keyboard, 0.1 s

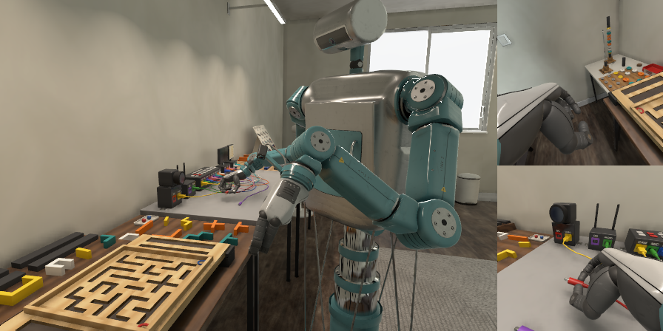R -104 403 1487, -19 78 -60, -96 0 29, 0, tips 17 35 106, 19 56 108, 6 44 63. L 7 246 537, -42 91 8, 19 0 98, 10, tips 17 -29 106, 17 -65 108, 7 -44 74. Base. Camera 436, 0 18 98, 100 0 0

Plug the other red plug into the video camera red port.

R> a4 r4 s3 e3 x1 L> x1
